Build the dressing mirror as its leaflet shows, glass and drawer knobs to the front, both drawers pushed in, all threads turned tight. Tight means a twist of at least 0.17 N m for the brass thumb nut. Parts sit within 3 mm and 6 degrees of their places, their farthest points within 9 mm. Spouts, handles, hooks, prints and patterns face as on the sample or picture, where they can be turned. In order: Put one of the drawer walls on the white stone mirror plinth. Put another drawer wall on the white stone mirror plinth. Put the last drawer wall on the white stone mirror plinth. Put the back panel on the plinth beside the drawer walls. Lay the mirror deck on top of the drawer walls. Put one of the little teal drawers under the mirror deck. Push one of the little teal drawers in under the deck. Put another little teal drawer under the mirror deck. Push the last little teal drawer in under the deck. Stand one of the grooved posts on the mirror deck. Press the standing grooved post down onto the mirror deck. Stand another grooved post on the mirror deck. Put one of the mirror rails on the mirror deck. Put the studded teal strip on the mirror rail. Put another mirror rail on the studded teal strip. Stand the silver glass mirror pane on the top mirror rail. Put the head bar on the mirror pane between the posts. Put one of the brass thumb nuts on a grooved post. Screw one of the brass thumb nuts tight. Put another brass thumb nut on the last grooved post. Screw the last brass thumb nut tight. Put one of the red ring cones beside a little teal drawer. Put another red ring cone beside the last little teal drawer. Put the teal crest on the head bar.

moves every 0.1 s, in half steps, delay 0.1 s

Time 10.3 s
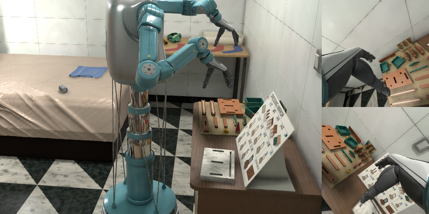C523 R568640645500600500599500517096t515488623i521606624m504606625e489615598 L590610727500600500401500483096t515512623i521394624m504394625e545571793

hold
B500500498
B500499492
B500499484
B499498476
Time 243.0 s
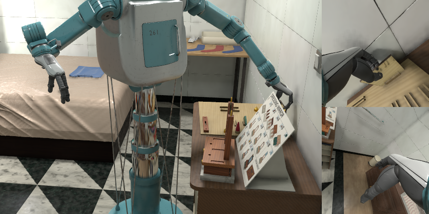C523 R413615541500600501565501424096t515488623i521606624m504606625e382595621 L662682682500600500400500508013t515468624i524439625m506441625e596587723

L500504500t500496500i500505500m500505500
L500502500t500496500i500506500m500505500
L500502500t500496500i500506500m500505500
Lt500498499i499501499m500501499
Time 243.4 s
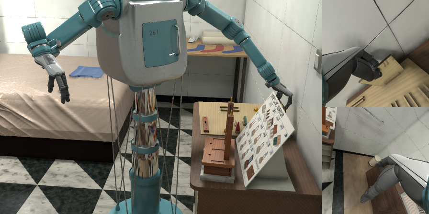C523 R413615541500600501565501424096t515488623i521606624m504606625e382595621 L662683682500600500400500508004t516465625i524446626m507446626e596588722

L500500500t500494498i499502499m500502498
Lt501489496i499503498m499504497
L500502500t501489496i499504498m499505497
Lt501489496i499505498m499506497
hold
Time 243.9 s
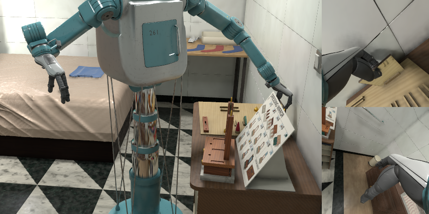C523 R414615541500600501565501424096t515488623i521606624m504606625e382595621 L662683682500600500400500508002t516463624i524446625m506447625e596588722

Lt501490497
hold
L500498500
L500486500
L500470500
L500452500
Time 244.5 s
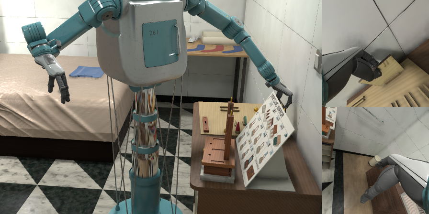C523 R414615541500600501565501424096t515488623i521606624m504606625e382595621 L662681682500600500400500508002t515463624i524447625m506447625e596587722

L499438496
L499420484500502500500
L498408470500504500500
L495402458498504500500
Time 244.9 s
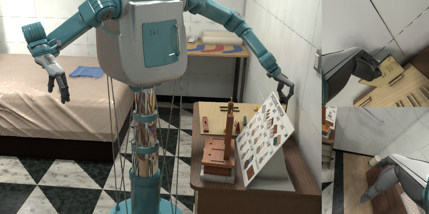C523 R414615541500600501565501424096t515488623i521606624m504606625e382595621 L661664679501600500400501509002t515463624i524447625m506447625e598577730

L491406449500504500500e513458505
L487410441500504502500
L484412434500504502500
L480418429500504500500
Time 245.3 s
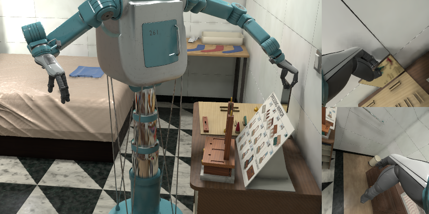C523 R413615541500600501565501424096t515488623i521606624m504606625e382595621 L659647669500600500401500512002t515463624i524447625m506447625e600571730

L478422427500504500500
L472426426500504500500
L467428423500504500500
L463434422500504500500
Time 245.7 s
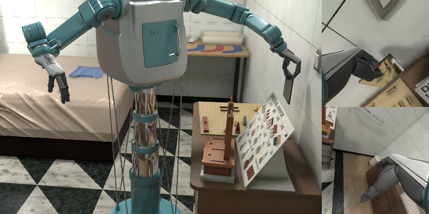C523 R414615541500600501565501424096t515488623i521606624m504606625e382595621 L654631653501600500401501515002t515463624i524447625m506447625e602570725

L458438421500504500500
L450442421500504500500
L444448422500504502500e511502438
L436454424500504502500e509500437
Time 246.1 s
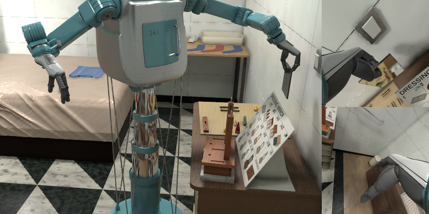C523 R414615541500600501565501424096t515488623i521606624m504606625e382595621 L645618636501600500402501518002t515463624i524447625m506447625e605571715

L431458425500504500500e506500433
L425464428500504500500
L422470431500504500500
L416476434500504500500
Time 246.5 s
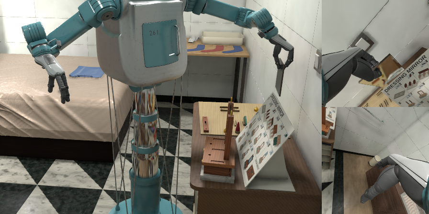C523 R414615541500600501565501424096t515488623i521606624m504606625e382595621 L630610620500600500402500520002t515463624i524447625m506447625e606572701

L413480439500504500500
L410482442
L408484444500502500500
L406488445500502500500e477498423
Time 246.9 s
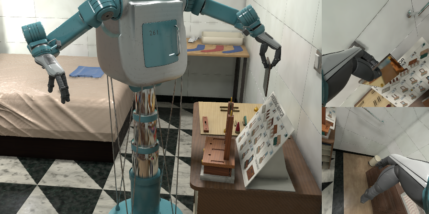C523 R414615541500600501565501424096t515488623i521606624m504606625e382595621 L611605607501600500403501523002t515463624i524447625m506447625e604574685

L405490447e480480425
L405492447e480462425
L405496449e476454425
L405502451500498502500e467452423
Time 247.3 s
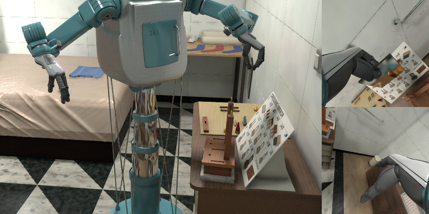C523 R414615541500600501565501424096t515488623i521606624m504606625e382595621 L588604594501600500403501523002t515463624i524447625m506447625e598568664

L412510454500496502500e462456426
L432520461500494500500t500489497e465464442
L453532473498494500500e470474457
L477534487e486486481
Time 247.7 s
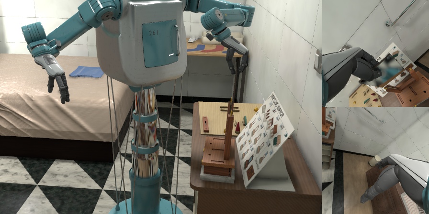C523 R413615541500600501565501424096t515488623i521606624m504606625e382595621 L573608586501600500402501520002t515463624i524446625m506447625e590560651

L493528495e494496493
L500514500e500496498
L500504500e502486500
Le502484500
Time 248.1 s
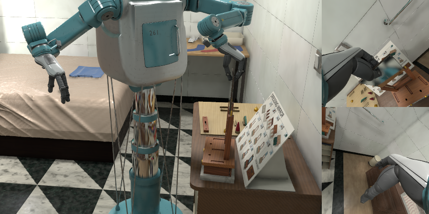C523 R414615541500600501565501424096t515488623i521606624m504606625e382595621 L573612586501600499402501519002t515463624i524446625m506447625e590558650

hold
hold
hold
L505504505497500503500
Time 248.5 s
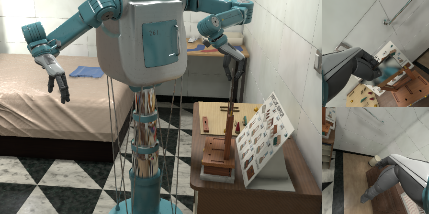C523 R414615541500600501565501424096t515488623i521606624m504606625e382595621 L573612586501600499402501519002t515463624i524446625m506447625e590557650

L508508510493502504500
L508512510490502502500
L506514509492502502500
L503516505e506504509
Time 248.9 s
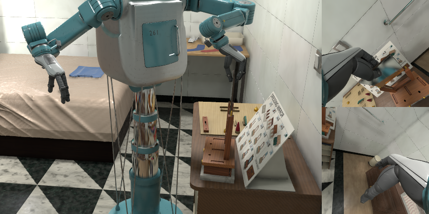C523 R414615541500600501565501424096t515488623i521606624m504606625e382595621 L574614587499600494402500520002t515463624i524446625m506447625e592559653

L502512502e500498500
L499510496504500499500
L498512492508500498500
L498512490510500498500
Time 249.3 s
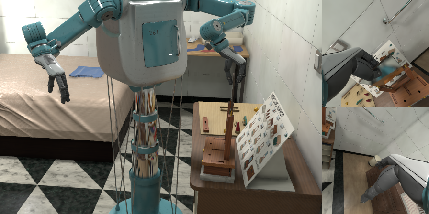C523 R413615541500600501565501424096t515488623i521606624m504606625e382595621 L574617587499600495402500521002t515463624i524446625m506447625e593559654

L498508490508500498500
L497504495
L500500498502500500500
hold
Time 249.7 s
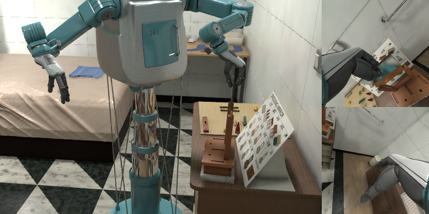C523 R413615541500600501565501424096t515488623i521606624m504606625e382595621 L574619586500600500402500521002t515463624i524446625m506447625e590560651

hold
hold
L502516502500500502500
L504538501503498503500
